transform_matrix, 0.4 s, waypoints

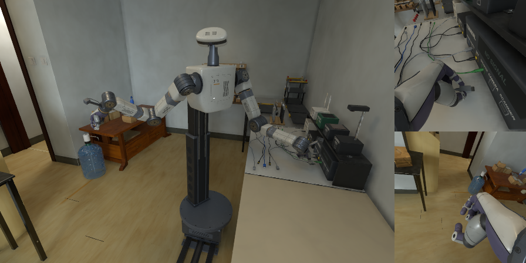R -191 -693 287, 4 -33 -94, -99 -13 0, 11, tips 17 28 106, 17 66 108, 7 43 74, -10 40 66, -21 39 59. L 571 375 57, 36 33 -87, 68 -73 0, 3, tips 12 -35 124, 17 -60 126, 6 -45 63, -10 -43 56, -22 -42 51. Base. Camera 1029 -828 719, -75 54 -39, 59 81 -1
right matrix: 0.123 -0.991 0.045 -0.191 -0.935 -0.131 -0.329 -0.693 0.332 -0.001 -0.943 0.287; gripper: 0.011; thumb: 0.017 0.028 0.106; index: 0.017 0.066 0.108; middle: 0.007 0.043 0.074; ring: -0.010 0.040 0.066; little: -0.021 0.039 0.059
left matrix: 0.640 0.679 0.360 0.571 0.593 -0.734 0.330 0.375 0.488 0.003 -0.873 0.057; gripper: 0.003; thumb: 0.012 -0.035 0.124; index: 0.017 -0.060 0.126; middle: 0.006 -0.045 0.063; ring: -0.010 -0.043 0.056; little: -0.022 -0.042 0.051
base: 0.000 0.000 0.000

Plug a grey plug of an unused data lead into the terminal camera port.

right matrix: 0.121 -0.992 0.042 -0.191 -0.935 -0.129 -0.330 -0.692 0.332 0.000 -0.943 0.288; gripper: 0.012; index: 0.018 0.066 0.108; ring: -0.010 0.041 0.066
left matrix: 0.621 0.703 0.347 0.601 0.615 -0.711 0.341 0.396 0.487 0.001 -0.874 0.042; gripper: 0.000; thumb: 0.018 -0.061 0.113; index: 0.021 -0.033 0.114; little: -0.021 -0.041 0.052
